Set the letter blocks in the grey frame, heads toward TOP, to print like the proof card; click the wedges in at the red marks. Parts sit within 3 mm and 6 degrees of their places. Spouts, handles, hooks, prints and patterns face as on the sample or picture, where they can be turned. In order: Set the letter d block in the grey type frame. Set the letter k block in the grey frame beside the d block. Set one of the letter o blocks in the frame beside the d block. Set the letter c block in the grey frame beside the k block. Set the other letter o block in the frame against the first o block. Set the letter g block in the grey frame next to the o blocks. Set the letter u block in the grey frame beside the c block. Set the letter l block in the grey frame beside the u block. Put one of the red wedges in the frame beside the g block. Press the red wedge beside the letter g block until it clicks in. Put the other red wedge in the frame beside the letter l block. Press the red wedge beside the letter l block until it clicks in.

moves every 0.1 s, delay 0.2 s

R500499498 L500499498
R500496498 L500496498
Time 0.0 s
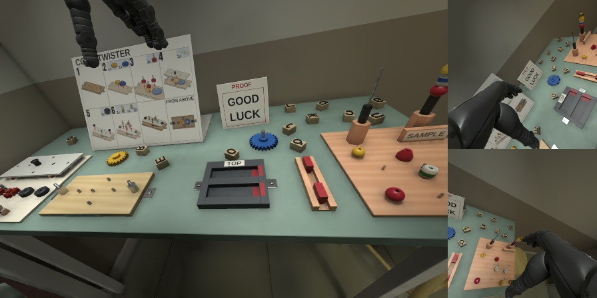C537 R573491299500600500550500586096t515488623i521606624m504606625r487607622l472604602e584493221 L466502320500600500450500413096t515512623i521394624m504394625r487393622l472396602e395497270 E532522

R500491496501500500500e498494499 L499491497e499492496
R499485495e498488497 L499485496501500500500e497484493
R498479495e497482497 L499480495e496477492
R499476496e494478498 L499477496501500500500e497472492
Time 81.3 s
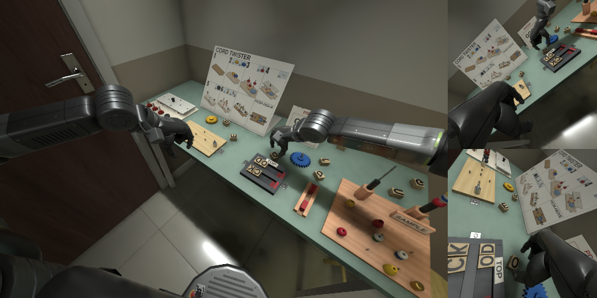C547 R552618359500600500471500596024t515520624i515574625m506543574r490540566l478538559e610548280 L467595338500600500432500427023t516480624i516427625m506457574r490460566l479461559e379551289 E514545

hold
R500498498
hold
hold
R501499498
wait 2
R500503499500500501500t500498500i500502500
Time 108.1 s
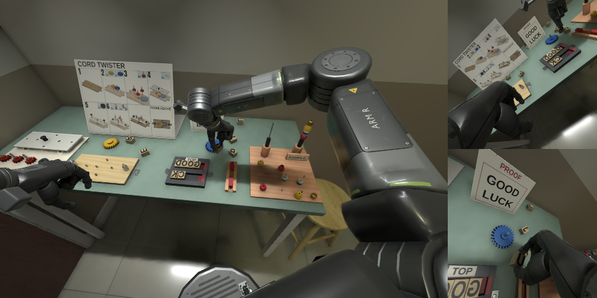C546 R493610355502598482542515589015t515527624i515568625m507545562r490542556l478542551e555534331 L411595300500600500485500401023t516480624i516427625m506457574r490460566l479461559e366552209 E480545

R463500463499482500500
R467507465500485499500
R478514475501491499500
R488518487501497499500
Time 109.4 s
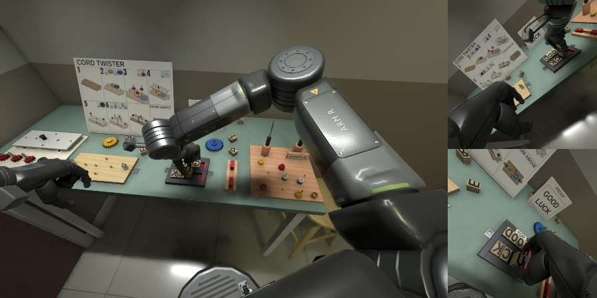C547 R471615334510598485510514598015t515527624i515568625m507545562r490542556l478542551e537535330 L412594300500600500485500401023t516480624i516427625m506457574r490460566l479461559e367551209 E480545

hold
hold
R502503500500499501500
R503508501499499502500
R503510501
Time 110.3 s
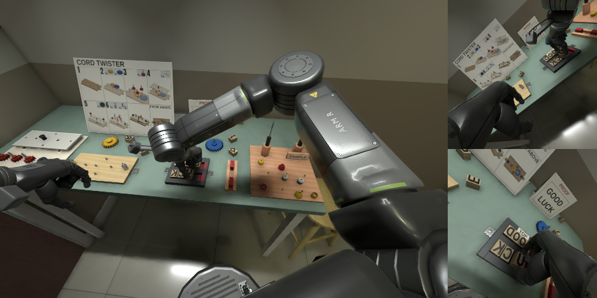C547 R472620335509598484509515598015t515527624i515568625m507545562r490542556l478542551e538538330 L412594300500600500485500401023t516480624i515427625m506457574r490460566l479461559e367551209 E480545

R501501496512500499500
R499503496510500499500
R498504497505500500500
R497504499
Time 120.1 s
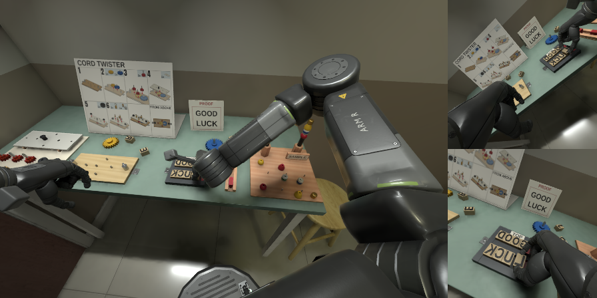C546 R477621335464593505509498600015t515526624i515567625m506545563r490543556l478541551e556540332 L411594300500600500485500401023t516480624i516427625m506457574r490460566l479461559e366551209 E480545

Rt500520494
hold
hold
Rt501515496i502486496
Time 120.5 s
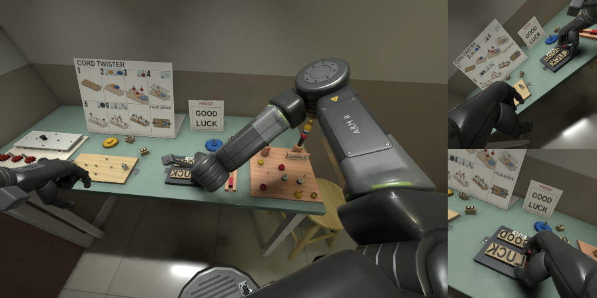C546 R476623335464593506509497600015t515526624i515567625m506545563r490543556l478541551e554541332 L411594300500600500485500401023t516480624i516427625m506457574r490460566l479461559e366551209 E480545

R501499500t501505499i501495499
Rt500499500i500501500
R501498500t500499500i500501500
Rt500498500i500502500
R501496500t500498500i500502500
R501493500t500497500i500503500
R502489499i500503500m500499502r500499502l500499502e499490497
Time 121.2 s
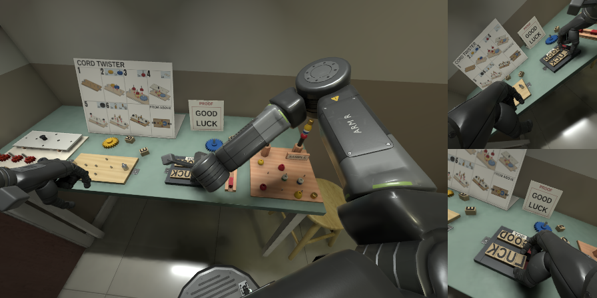C547 R476622335464593506509497600019t514523624i515569625m506545563r490543556l478541551e555541332 L411594300500600500485500401023t516480624i516427625m506457574r490460566l479461559e366551209 E480545

R503482499m500499506r500500504l500499503
R505474499500500499500i500502500r500499503
R519472496499500494500m500500506r500498506l501499505
R535475493498501489500t501499500m500500506r500498505
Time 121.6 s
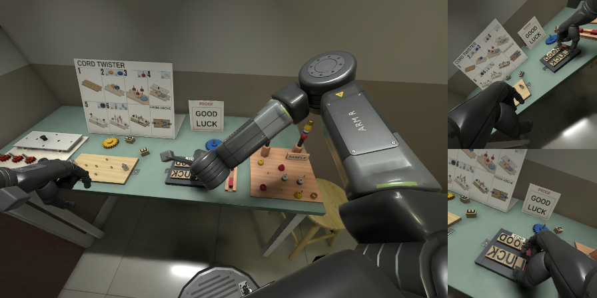C546 R476616335464593506509497600022t514521624i515573625m506544566r490542559l478540553e557535331 L411595300500600500485500401023t516480624i516427625m506457574r490460566l479461559e366551209 E480545

R546484491498501485500r500499505l500500503
R550495490497500483500l500500502
R551505490497500483500m500500502r500500502l500500502
R546513492497501485500e515497496
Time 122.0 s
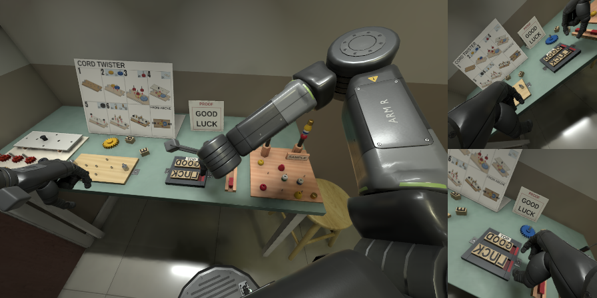C546 R492608332481598504509498600024t515520624i515574625m506544573r490540565l479540558e566525327 L411595300500600500485500401023t516480624i516427625m506457574r490460566l479461559e366551209 E480545

R530518495498501490500
R515520498499500495500e500513504
R505515499500500498500e501518506
R502507500e502514504
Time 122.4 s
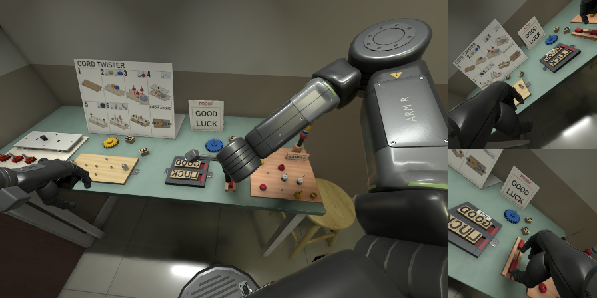C546 R508614329498600500510500600024t515520624i515574625m506544574r490540566l479539559e570527327 L411595300500600500485500401023t516480624i516427625m506457574r490460566l479461559e366551209 E480545

Re503507502
hold
hold
R501503499t500497500i500502500
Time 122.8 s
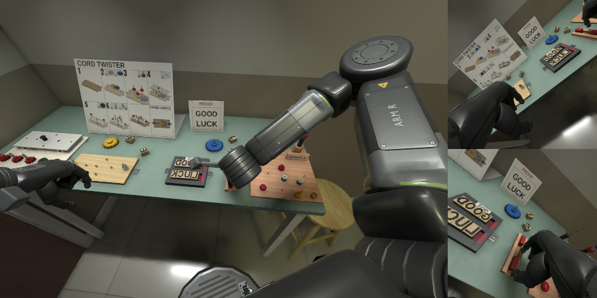C546 R509617328500600500510500600024t515520624i515574625m506544574r490540566l479539559e571531328 L411595300500600500485500401023t516480624i516427625m506457574r490460566l479461559e366551209 E480545

R501508499499500499500
R501510499
R500509500
R501508500
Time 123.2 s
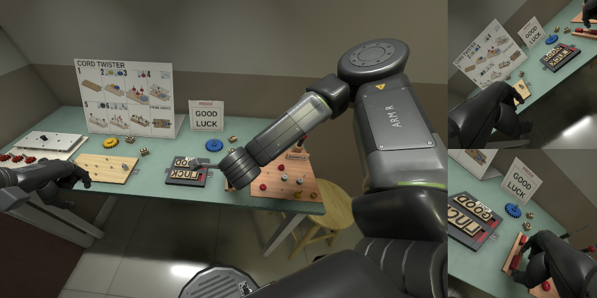C546 R509619328501600500510500600027t515518624i515576625m506544574r490540566l479539559e570533329 L411595300500600500485500401023t516480624i516427625m506457574r490460566l479461559e366551209 E480545

R501506500
hold
hold
hold
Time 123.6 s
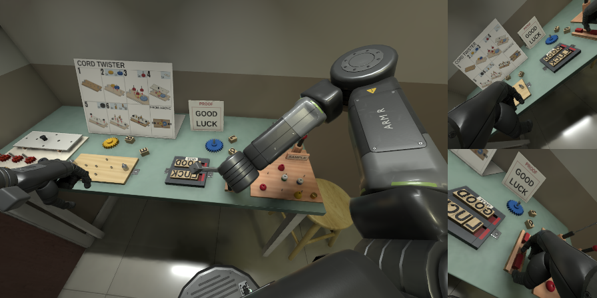C546 R509623328501600500510500600028t515517624i515576625m506544574r490540566l479539559e569535329 L411595300500600500485500401023t516480624i516427625m506457574r490460566l479461559e366551209 E480545

R501500500t500505500i500495500
R501501500t500511500i500489500
Rt500511500i500488500
Rt500510500i501488500
Rt500504499i501493498
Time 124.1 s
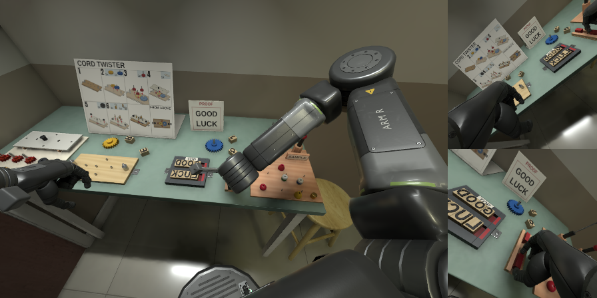C546 R509623328501600500510500600016t515525624i515568626m506544574r490540566l479539559e569535330 L411595300500600500485500401023t516480624i516427625m506457574r490460566l479461559e366551209 E480545

R501498499t502520494i504478492m500500497r500500498l500500498
R501489499t504535485i506466483r500500497
R499478501t505540482i507464481m500500497l501500497
R490468508499500501500t505541482i506462481m500500497r500500497
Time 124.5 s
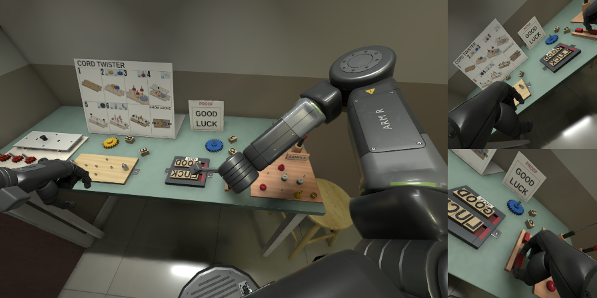C546 R509621328501600500510500600015t515525624i516565625m506544572r490540564l478540558e570534329 L411595300500600500485500401023t516480624i516427625m506457574r490460566l479461559e366551209 E480545

R479466515497499501500i506462481m500500497r500500497l501501498
R467475524494499500500m500500497l500500498
R458489529493500500500m500500497r500500497l500500498
R455500532493500501500e467504506
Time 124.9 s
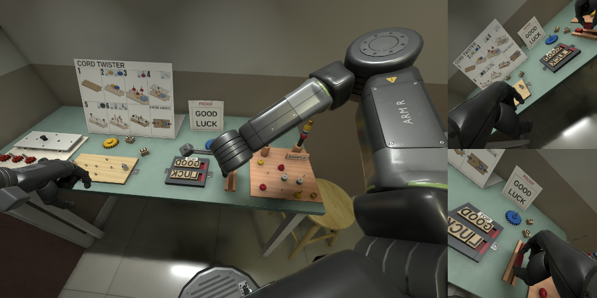C546 R500609334500600495509505599014t515526624i516566625m507544569r491540561l479540555e568527328 L411595300500600500485500401023t516480624i516427625m506457574r490460566l479461559e366551209 E480545

R458507530493500501500m500500497r500500497l500501498e467508506
R472515521496500501500
R486519511498500501500m500500497r499501498l500501498
R497514504
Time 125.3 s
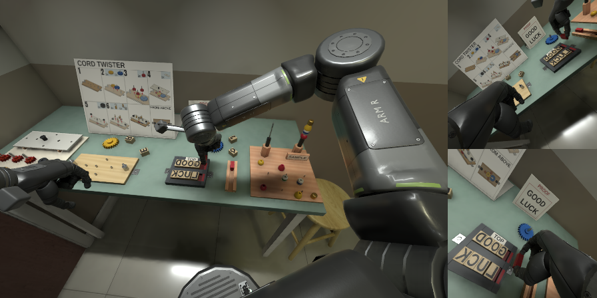C546 R484612346500599485509515598014t515526624i516566625m507544565r491540558l479541553e555530330 L411595300500600500485500401023t516480624i516427625m506457574r490460566l479461559e367551209 E480545

hold
Rt506540482m500501499r500501499l500501499
R501499499
R501500499
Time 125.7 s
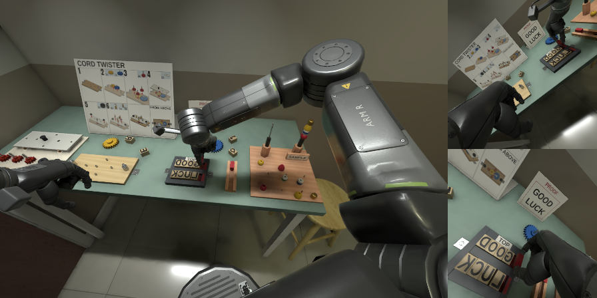C546 R482616347499599485509515598014t515526624i516566625m507544563r490541557l478541552e553533331 L411595300500600500485500401023t516480624i516427625m506457574r490460566l479461559e366551209 E480545

R502504500r500502499
R503509500
R503510500
R502508500501501500500
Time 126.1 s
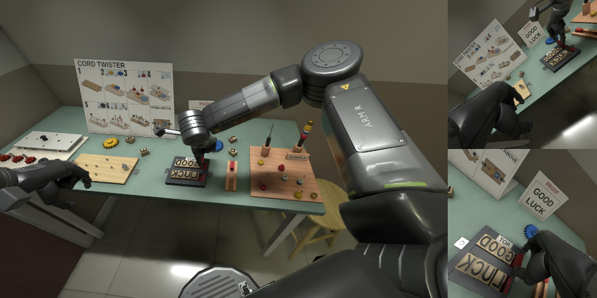C546 R482618347499599485509515598014t516526624i516566625m507545563r490543556l478542551e553534331 L411595300500600500485500401023t516480624i516427625m506457574r490460566l479461559e367551209 E480545

R501505501
R501502502503500500500
R501501500508500499500
R501501496512500499500
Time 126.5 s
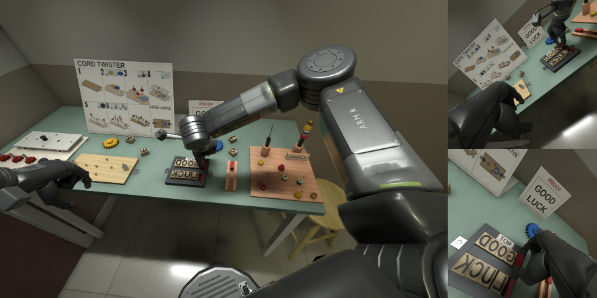C546 R482621348499599487510513599014t516526624i516566625m507545563r490543556l478542551e552535331 L411595300500600500485500401023t516480624i515427625m506457574r490460566l479461559e366551209 E480545

R500502495510500500500
R500503496505500500500
R501504498
R502503499
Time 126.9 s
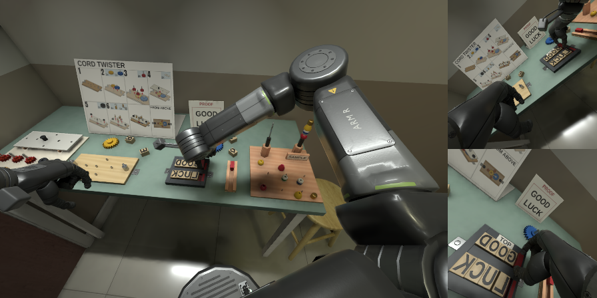C546 R482622347500600500510500599014t516526624i515566625m507545563r490543556l478542551e549536331 L411595300500600500485500401023t516480624i515427625m506457574r490460566l479461559e367551209 E480545

hold
R501500499
hold
hold
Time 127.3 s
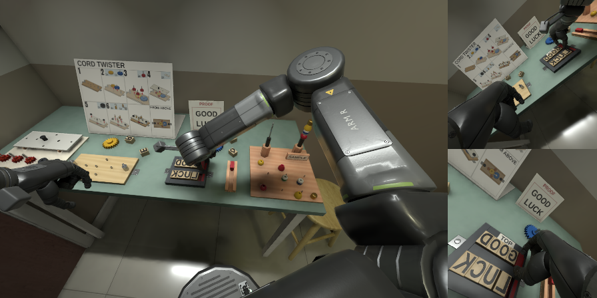C546 R482623347500600500510500599014t516526624i515566625m507545563r490543556l478542551e548536331 L411595300500600500485500401023t516480624i516427625m506457574r490460566l479461559e366551209 E480545

Rt504531488i505470487
Rt501511497i501489497
Rt500499500i500501500
Rt500499500
Rt500498500i501501500
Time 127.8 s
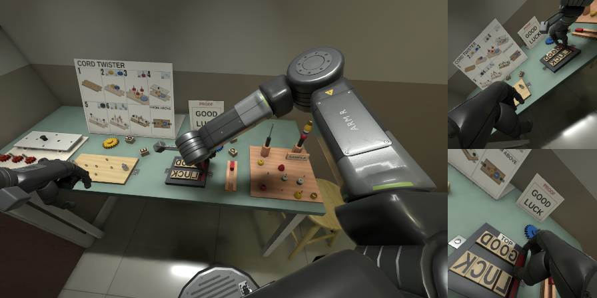C546 R482623347500600500510500599015t516526624i515567625m507545563r490543556l478542551e548536331 L411595300500600500485500401023t516480624i516427625m506457574r490460566l479461559e366551209 E480545

Rt500498500i500501500
Rt500494500i500505500m500500502r500499501l500499501
R501498500i500507500m500499506r500499502l500500503
Rt500497500i500505500m500498507r500498506l500499504
